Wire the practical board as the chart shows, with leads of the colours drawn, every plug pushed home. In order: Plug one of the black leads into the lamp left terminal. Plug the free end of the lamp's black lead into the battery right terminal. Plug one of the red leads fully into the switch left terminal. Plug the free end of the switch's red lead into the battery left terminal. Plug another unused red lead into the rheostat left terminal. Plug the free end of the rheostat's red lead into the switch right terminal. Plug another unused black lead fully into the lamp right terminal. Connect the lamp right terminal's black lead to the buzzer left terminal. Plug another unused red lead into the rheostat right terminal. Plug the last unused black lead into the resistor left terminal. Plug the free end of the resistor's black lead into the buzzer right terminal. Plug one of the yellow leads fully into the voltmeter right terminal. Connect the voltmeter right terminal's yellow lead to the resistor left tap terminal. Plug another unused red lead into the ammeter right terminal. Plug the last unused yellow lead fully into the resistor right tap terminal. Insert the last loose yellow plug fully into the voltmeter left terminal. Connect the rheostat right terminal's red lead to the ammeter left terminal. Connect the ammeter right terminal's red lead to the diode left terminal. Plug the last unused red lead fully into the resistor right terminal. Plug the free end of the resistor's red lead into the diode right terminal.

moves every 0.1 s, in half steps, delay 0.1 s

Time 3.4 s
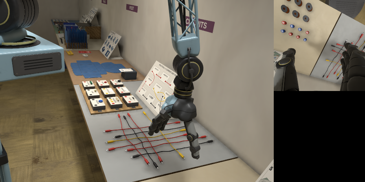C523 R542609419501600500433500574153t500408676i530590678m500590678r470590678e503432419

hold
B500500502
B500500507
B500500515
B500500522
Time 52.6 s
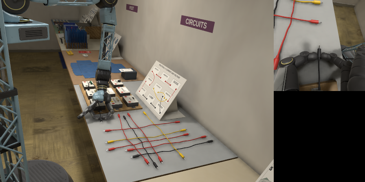C523 R458668543506580440405487473008t500483656i530621660m500514660r470624657e451500610

Rt500511494i500495504m500476483r500492507
Rt500511495i500492506m500478485r500491507
Rt500513495i500492506m500477485r500492506
Ri500492506r500492506
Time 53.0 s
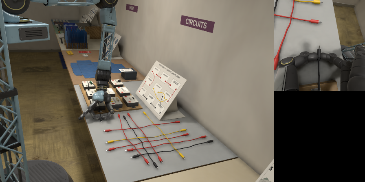C523 R458668543506580440405487473006t500483654i530614666m500512659r470615665e451501609

Ri500492505r500492505
Rm500476485r500492505
hold
Ri500495503r500493504
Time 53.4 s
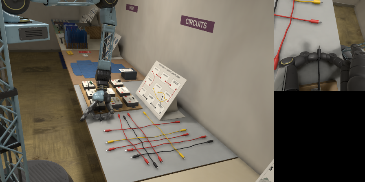C523 R458668543506580440405487473006t500483655i530606671m500512660r470606671e451501609

Ri500494503r500493504
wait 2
Ri500496502r500498501
R496506499
R496498499
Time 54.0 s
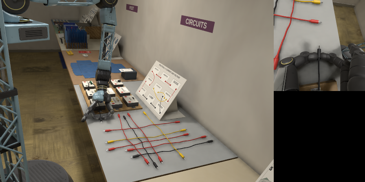C523 R458668543506580440405487473006t500483655i530598675m500512660r470600675e451501609

R493486502500502503500
R491464508503508500500i500498500m500477484r500498501
R486442520508514499500t500509495i500497501m500482488r500497501
R476424532514520499500t500506497i500495502m500487492r500496502
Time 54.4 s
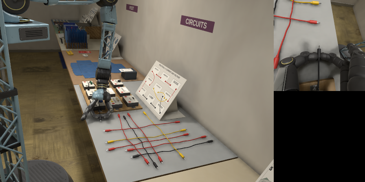C523 R456663544504581441404487476005t500484656i530595676m500512660r470598675e452492607

R469414544520528498500t500506498i500497501m500488493r500497501
R460418555525538498500t500507497i500499500m500485491
R453430563528544497500t500509496i500501499m500482489
R450448567530546499500t500511494i500502499m500480487
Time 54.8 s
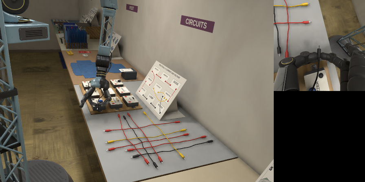C523 R448646555495589455400492496006t500483656i530592677m500512660r470594677e452468596

R446466572530548499500t500512493m500478485
R442482577530550499500t500513493m500477484
R439492580529550496500i500501500
R436498584528548494500t500515492m500475483
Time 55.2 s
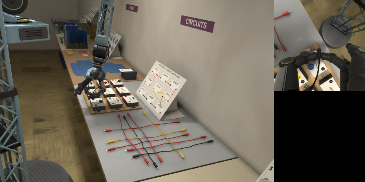C523 R437640571486596478405493529005t500484656i530593676m500512660r470594677e451458590

R430500588529546493500
R432500586526540490500e447502583
R434500583522536489500e438504591
R443500582519530487500e434510586
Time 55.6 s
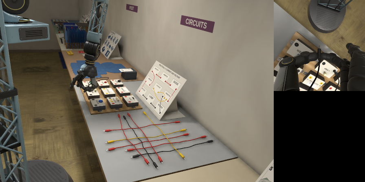C523 R423640589489599500417491556005t500484656i530594676m500512660r470594677e440458607

R448500582518524484500e438512576
R455500582519520480500e439514571
R466502586519518477500e440518567
R475504591520516473500e442524564
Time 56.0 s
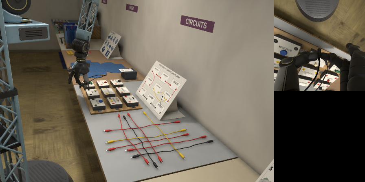C523 R413640607502599514428492568005t500484656i530594676m500512660r470594677e427460623

R488506599522516467500e449534559
R499508605523516462500e433546569
R506514606526514459500e414560582
R507520604527512458500e402576588
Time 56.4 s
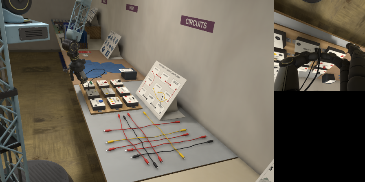C523 R412641629527592527435497576005t500484656i530594676m500512660r470594677e413468637

R507526589523510462500e401580579
R506528568519508471500e411574564
R506526544514504480500e443560541
R502520523507502488500
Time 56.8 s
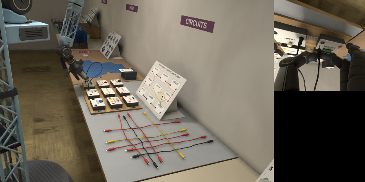C523 R415646646549579537440500580005t500484656i530594676m500512660r470594677e397482649

R499514507
Rt500513493m500476485
Rt500510495i500497501m500481489r500497501
Rt500507497i500496502m500487493r500496501
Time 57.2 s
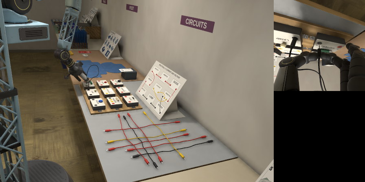C523 R415648648552577538441500581005t500484656i530594676m500512661r470594677e395485651

Rt500506497i500498501m500488494r500498501
Ri500501500r500501500
Ri500502499r500502499
Ri500503499r500502499
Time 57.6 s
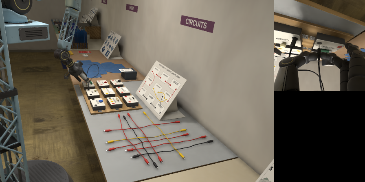C523 R415648648552576538441500581006t500484656i530592677m500512661r470592677e395485651

Ri500515492r500515492
Ri500515492r500515492
Ri500515491r500515491
Ri500515490r500515490
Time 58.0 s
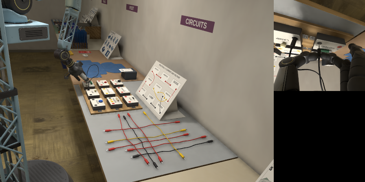C523 R415648648552576538441500581006t500484656i530606671m500512661r470605671e395485651

Ri500514490r500514490
Ri500512490r500511492
Ri500509492r500508494
Ri500506495m500487493r500506496
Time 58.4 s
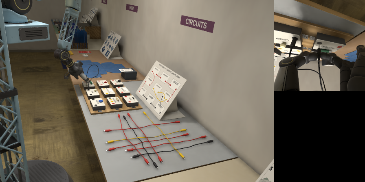C523 R415648648552576538441500581006t500484656i530621660m500512661r470620660e395485651

hold
hold
R502504501504510501500
R503508503507518501500
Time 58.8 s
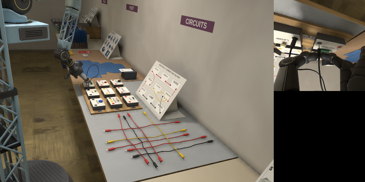C523 R415648648552576538441500581006t500484656i530626656m500512661r470624658e395485651

R503510500504514501500
R500508500
hold
hold
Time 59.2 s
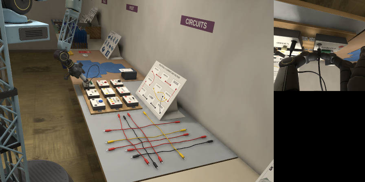C523 R415650648555576536448497585006t500484656i530626656m500512661r470623658e396487651

hold
hold
R500506500
R500512500
R500512500
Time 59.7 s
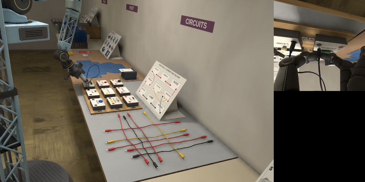C523 R415651648555576536448497585006t500484656i530626656m500512661r470623658e396489651

R500510500
hold
hold
hold
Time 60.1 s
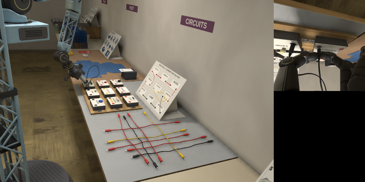C523 R415652648555576536448497585006t500484656i530626656m500512661r470623658e396490651

hold
hold
R500502500
R500506500
R500510500
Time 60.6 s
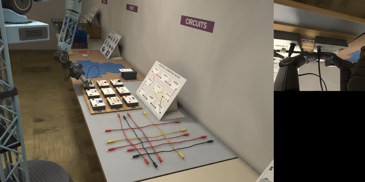C523 R415652648555576536448497585006t500484656i530626656m500512661r470623658e396490651

R502514501
R502516501
R502518501
R503516500
